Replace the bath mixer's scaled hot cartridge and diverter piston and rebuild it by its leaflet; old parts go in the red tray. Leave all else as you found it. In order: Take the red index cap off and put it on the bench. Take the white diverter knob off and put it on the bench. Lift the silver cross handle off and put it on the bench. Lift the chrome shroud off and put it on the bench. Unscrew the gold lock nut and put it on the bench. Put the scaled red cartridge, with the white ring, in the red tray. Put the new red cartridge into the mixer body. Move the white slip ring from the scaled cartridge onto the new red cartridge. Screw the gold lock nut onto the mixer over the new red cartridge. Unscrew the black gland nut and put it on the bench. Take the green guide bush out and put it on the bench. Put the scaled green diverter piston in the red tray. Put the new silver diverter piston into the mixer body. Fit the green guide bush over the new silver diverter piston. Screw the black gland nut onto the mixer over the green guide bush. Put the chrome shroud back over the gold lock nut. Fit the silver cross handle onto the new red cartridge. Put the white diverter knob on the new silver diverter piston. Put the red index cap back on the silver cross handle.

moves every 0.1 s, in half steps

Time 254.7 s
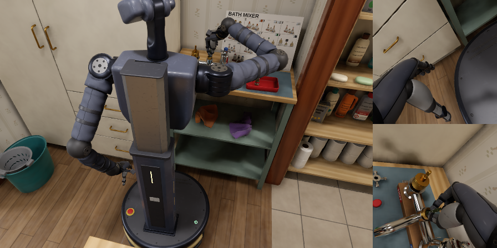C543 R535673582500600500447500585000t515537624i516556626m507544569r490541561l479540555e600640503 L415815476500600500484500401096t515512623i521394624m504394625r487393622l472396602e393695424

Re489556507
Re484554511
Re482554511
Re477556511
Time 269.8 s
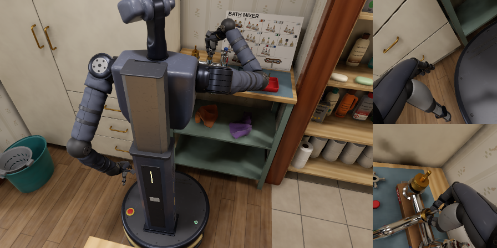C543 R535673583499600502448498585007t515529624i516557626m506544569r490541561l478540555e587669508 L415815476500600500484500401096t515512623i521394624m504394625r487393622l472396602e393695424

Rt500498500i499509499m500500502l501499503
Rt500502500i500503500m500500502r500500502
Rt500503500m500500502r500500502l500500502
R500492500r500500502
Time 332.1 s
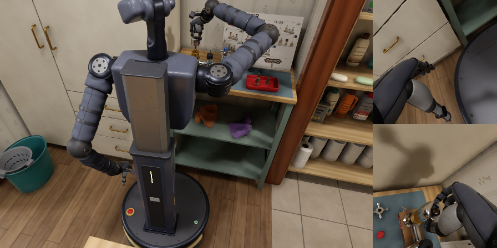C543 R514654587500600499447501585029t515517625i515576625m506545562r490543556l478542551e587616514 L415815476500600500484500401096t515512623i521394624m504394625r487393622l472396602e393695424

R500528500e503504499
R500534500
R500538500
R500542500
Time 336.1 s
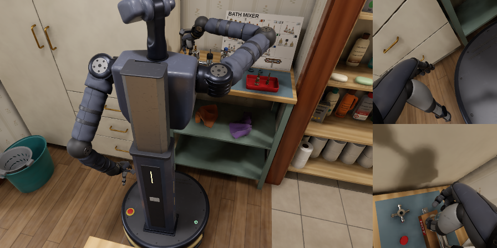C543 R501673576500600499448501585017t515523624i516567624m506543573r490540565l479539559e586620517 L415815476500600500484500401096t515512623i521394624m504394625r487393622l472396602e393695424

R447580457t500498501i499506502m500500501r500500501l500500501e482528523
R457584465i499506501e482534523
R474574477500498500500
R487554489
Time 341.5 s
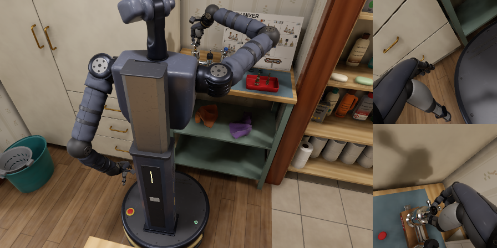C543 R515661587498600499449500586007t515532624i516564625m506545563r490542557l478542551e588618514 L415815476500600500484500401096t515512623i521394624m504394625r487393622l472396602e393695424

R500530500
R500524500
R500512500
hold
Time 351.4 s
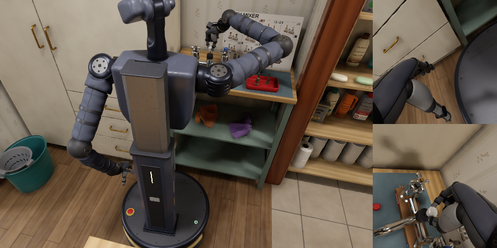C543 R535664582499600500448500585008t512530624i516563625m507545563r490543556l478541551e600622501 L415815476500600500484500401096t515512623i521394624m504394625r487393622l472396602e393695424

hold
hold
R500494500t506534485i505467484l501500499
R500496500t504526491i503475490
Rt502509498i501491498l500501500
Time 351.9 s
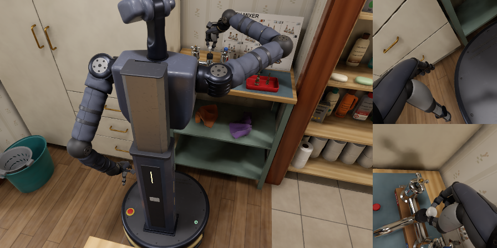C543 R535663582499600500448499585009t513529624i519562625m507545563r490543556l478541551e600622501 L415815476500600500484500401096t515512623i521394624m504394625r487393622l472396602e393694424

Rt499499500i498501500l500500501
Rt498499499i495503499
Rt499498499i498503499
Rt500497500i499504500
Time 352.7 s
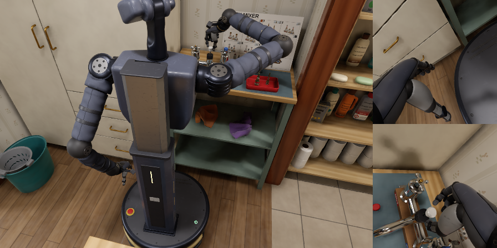C543 R535663582499600500448500585022t514520624i516572625m507543568r490542559l478540554e600622501 L415815476500600500484500401096t515512623i521394624m504394625r487393622l472396602e393695424

R500500500m500501504r500500504l500500502
R500490500r500500502
R499476497t501503500i500498500m500500502r500499503l501500503
R494464494t501507499i500494499m499500500
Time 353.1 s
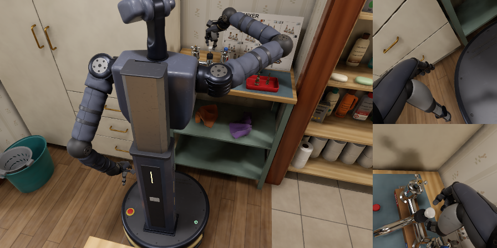C543 R535661582499600500448500585023t514520624i515573625m507544573r490541564l478540557e599621501 L415815476500600500484500401096t515512623i521394624m504394625r487393622l472396602e393695424

R485464489t501502500i500498500m500500501
R466484474t501507499i501492499m500500499e496482499
R448510460t500497501i500501501m500500501e496486501
R433530448t499497501e497494503
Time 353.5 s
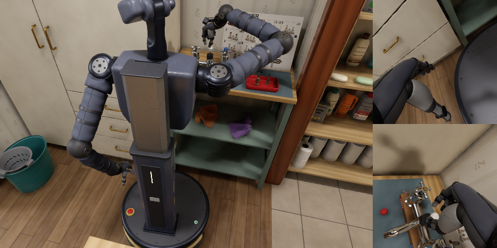C543 R530657578499600500448500585013t516527623i516567625m506543574r490540566l479539559e599618501 L415815476500600500484500401096t515512623i521394624m504394625r487393622l472396602e393695424

R427542442t499496501
R434556446t500499500
R447568457
R463578471500500500500
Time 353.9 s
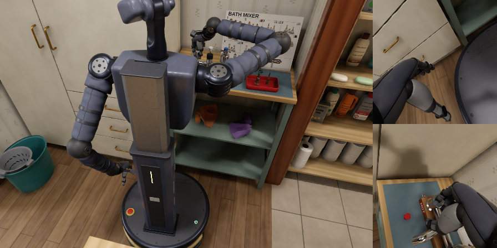C543 R515669565500600500448500585019t515523624i516570626m506543575r490540566l479539559e597620503 L415815476500600500484500401096t515512623i521394624m504394625r487393622l472396602e393695424

R477584482
R488586492e495534515
R497582497e494532513
R500564500
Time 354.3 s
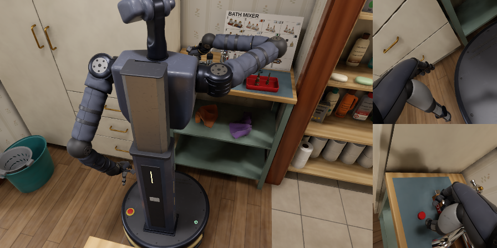C543 R512687563500600500448500585019t515523624i516570626m506543575r490540566l479539559e596627507 L415815476500600500484500401096t515512623i521394624m504394625r487393622l472396602e393694424

R500542500
R500520500
hold
hold
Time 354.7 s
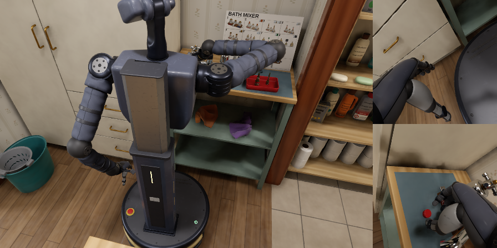C543 R512693563500600500448500585019t515523624i516570626m506543575r490540566l479539559e596630507 L415815476500600500484500401096t515512623i521394624m504394625r487393622l472396602e393694424

R500510500
R499522502
R499528502
R500524500
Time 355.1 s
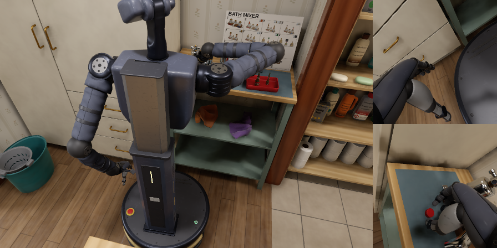C543 R511697563500600500448500585019t515523624i516570626m506543575r490540566l479539559e596632508 L415815476500600500484500401096t515512623i521394624m504394625r487393622l472396602e393694424

R500514500
hold
R500500500
Rt500504500i499494499
Rt500505500
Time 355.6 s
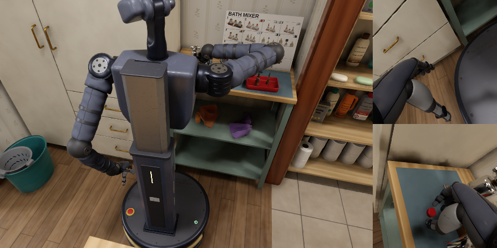C543 R511698563500600500448500585015t515525624i515567625m506543575r490540566l479539559e596633508 L415815476500600500484500401096t515512623i521394624m504394625r487393622l472396602e393694424

Ri500494500
Rt500504500i500496500
Rt500504500i501495500
Rt500504500i501494500
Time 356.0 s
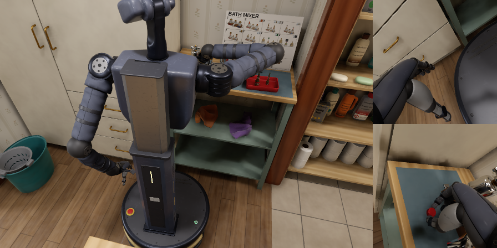C543 R511698563500600500448500585009t515529624i515563626m506543575r490540566l479539559e596633508 L415815476500600500484500401096t515512623i521394624m504394625r487393622l472396602e393694424

Rt500502499i500496499m500500499
Rt501508498i501492497m500500497r500500498l500500499
Rt501514496i502488495r500500497l500500497
Rt501515496i502488496m500500497r500500497l501500497
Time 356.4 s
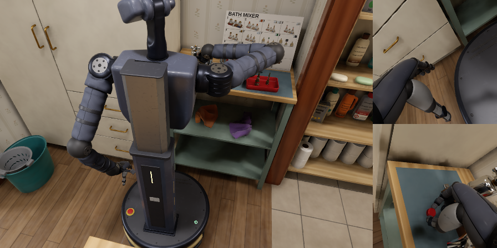C543 R511698563500600500448500585008t515529624i516560625m506543572r490540563l479539557e596633508 L415815476500600500484500401096t515512623i521394624m504394625r487393622l472396602e393694424

Rt502515496i502488496m500500497r500500497
Rm500500497r500500497l501501498
Ri502487496m500500497r500500497l500500498
Rm500500497r500500497l500500498
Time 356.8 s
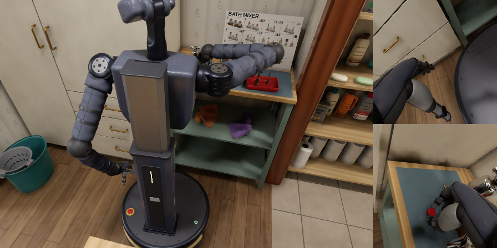C543 R511698563500600500448500585007t515530624i516561625m506544568r490540560l479540554e596633508 L415815476500600500484500401096t515512623i521394624m504394625r487393622l472396602e393694424

Rm500500497r500501497l500500498
R500498500
R500490500m500500497l500501498
R500474500r499501499
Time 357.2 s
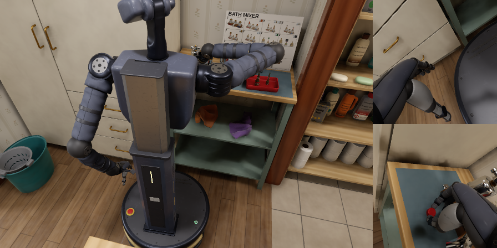C543 R511697563500600500448500585007t515530624i516561625m506544565r490541557l479541552e596633508 L415815476500600500484500401096t515512623i521394624m504394625r487393622l472396602e393694424

R500450500
R498428499m500501498r500501499l500501499e503458492
R498412499e498450493
R499404502e499452491
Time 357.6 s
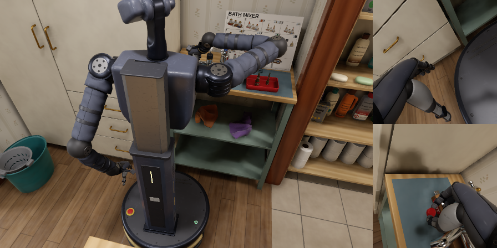C543 R511681563500600500448500585008t515530624i516561625m506545562r490542556l478542551e596625506 L415815476500600500484500401096t515512623i521394624m504394625r487393622l472396602e393695424

R502402513r499501499e494450494
R505408529e489458501
R506420551e481466513
R508436570
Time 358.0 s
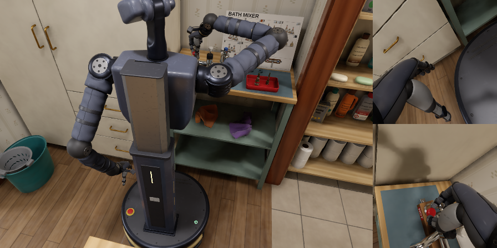C543 R512664569500600500448500585008t515530624i516561625m506545562r490543556l478542551e594616507 L415815476500600500484500401096t515512623i521394624m504394625r487393622l472396602e393695424

R511458580
R511474580501500498500
R510486560
R504492537
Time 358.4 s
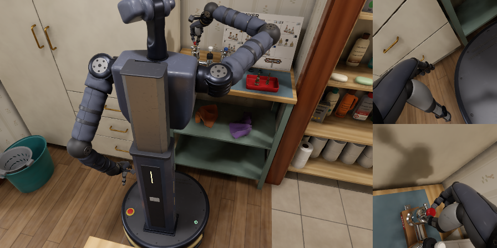C543 R514657586501600500448500585008t515530624i516561625m506545562r489543556l478542551e588615513 L415815476500600500484500401096t515512623i521394624m504394625r487393622l472396602e393695424

R503498518
hold
R500500500
hold
R500500500t503518494i502483494m500500501
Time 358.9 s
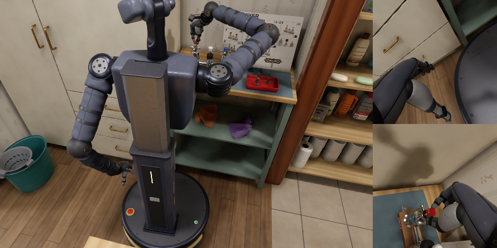C543 R514657587501600500448500585008t515530624i516561625m506545562r489543556l478542551e587615514 L415815476500600500484500401096t515512623i521394624m504394625r487393622l472396602e393695424

R500508500t505530488i505473487r500500501l500500501
R500518500t506537483i507466482
R500524500i507465481
R500524500t505537482r500501499l501500499
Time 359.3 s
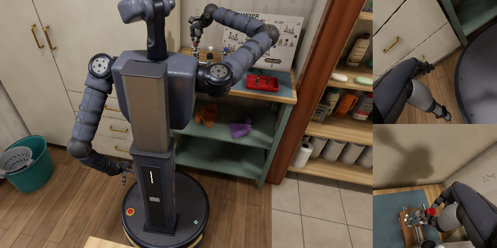C543 R514660587501600500448500585006t516531624i516560625m506545563r490542557l478542552e588617514 L415815476500600500484500401096t515512623i521394624m504394625r487393622l472396602e393695424

R501522498i507465481
R500526500500500500500
R499522502
hold
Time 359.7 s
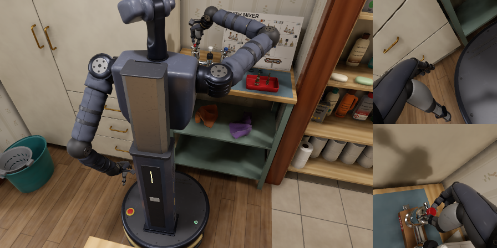C543 R514661587500600502448499586006t516532624i516561625m506545563r490543556l478542551e588618514 L415815475500600500484500401096t515512623i521394624m504394625r487393622l472396602e393695424

R497512501e501496498
R497504501
R498498499
R498492499
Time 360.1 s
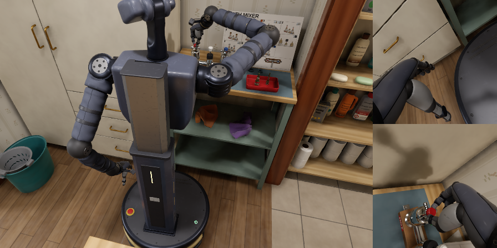C543 R514661587500600501448499586006t516531624i516561625m506545563r490543556l478542551e588617514 L415815476500600500484500401096t515512623i521394624m504394625r487393622l472396602e393695424

R498492499
hold
hold
hold
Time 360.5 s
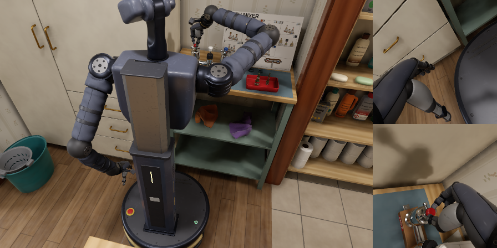C543 R514660587500600501448499585003t516533623i516557624m506545563r490543556l478542551e588616514 L415815476500600500484500401096t515512623i521394624m504394625r487393622l472396602e393695424

R498504499t504534484i506469484m500500499
R501514503t502522490i505477488
R502514501t501513494i503486493m500500502r500499502l500499501
Rt499496501i499506501m500499504r500499504l501498506
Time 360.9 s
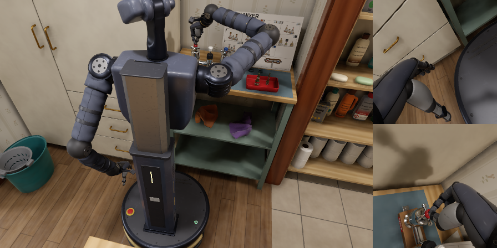C543 R514659587500600502448499585000t516541621i517550622m506544564r490542557l478541552e588616514 L415815475500600500484500401096t515512623i521394624m504394625r487393622l472396602e393695424

Rt499483503i498519503m500499509r500497507l501498505
Rt499482503i498520503m500499506r500498507l501499506
Rt499480504i499516502r500499505
Rt499479504i500506501m500500502r500500502l500500502
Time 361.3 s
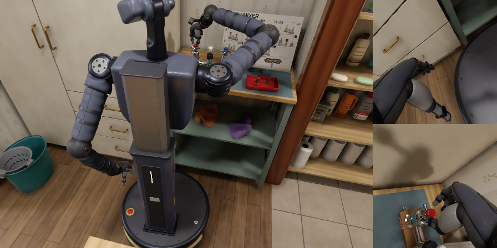C543 R514660587501600501448500585018t515524624i515571625m507543571r490540565l479539558e588616514 L415815476500600500484500401096t515512623i521394624m504394625r487393622l472396602e393695424

Rt500491501i500501500m500500502r500500502l500500501
R500498500t500501500m500500503r500500501l500500501
R498488499
R501476498
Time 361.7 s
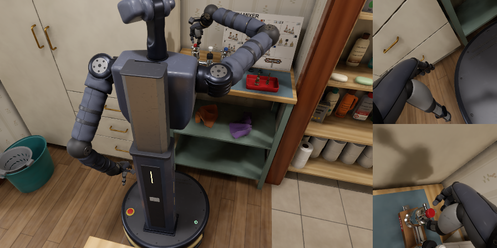C543 R514659587500600501448500585020t515522624i515571625m507543574r490540566l479539559e588616514 L415815476500600500484500401096t515512623i521394624m504394625r487393622l472396602e393695424

R505462491
R513454481t500501500
R528460459
R544472437
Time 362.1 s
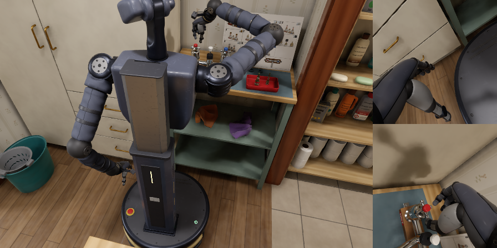C543 R518651581501600501448499585019t515523624i515571625m507543574r490540566l479539559e591614510 L415815476500600500484500401096t515512623i521394624m504394625r487393622l472396602e393695424

R555478423e552496427
R559480417
R558478416
R556478415
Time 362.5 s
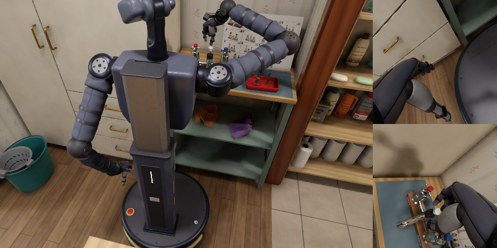C543 R530647566500600502448499586019t515523624i515571625m507543574r490540566l479539559e602615493 L415815476500600500484500401096t515512623i521394624m504394625r487393622l472396602e393695424

R557478418
R557478418
R556480422
R549482428497498501500
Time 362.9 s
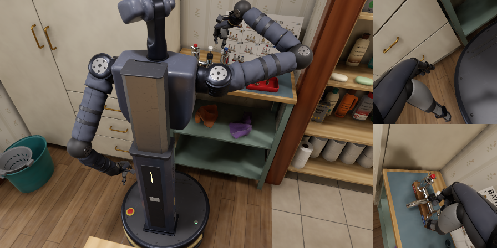C543 R544642546500600502448499585019t515523624i515571625m507543574r490540566l479539559e610620475 L415815476500600500484500401096t515512623i521394624m504394625r487393622l472396602e393695424

R537486445
R524492466
R511496487
hold
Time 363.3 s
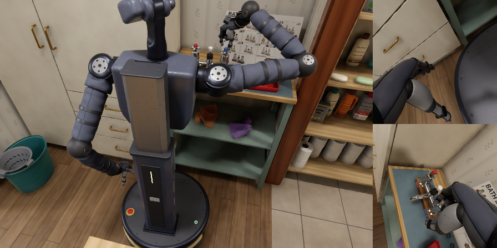C543 R548640540500600501448499585019t515523624i515571625m507543574r490540566l479539559e612623466 L415815476500600500484500401096t515512623i521394624m504394625r487393622l472396602e393695424

R500500500498500499500
hold
hold
hold
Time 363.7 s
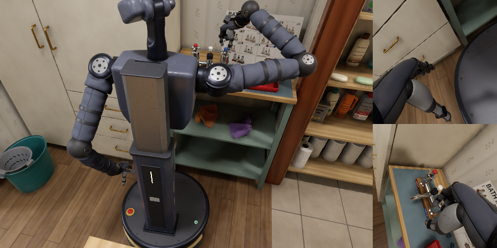C543 R548640540500600500448500585019t515523624i515571625m507543574r490540566l479539559e612623466 L415815476500600500484500401096t515512623i521394624m504394625r487393622l472396602e393695424

hold
hold
hold
hold
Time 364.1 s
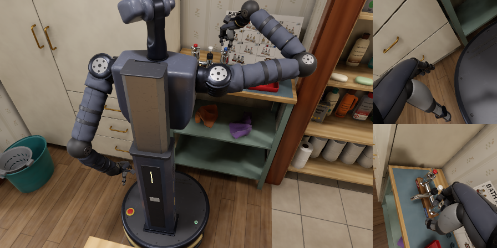C543 R548640540500600500448500585019t515523624i515571625m507543574r490540566l479539559e612623466 L415815476500600500484500401096t515512623i521394624m504394625r487393622l472396602e393695424

done
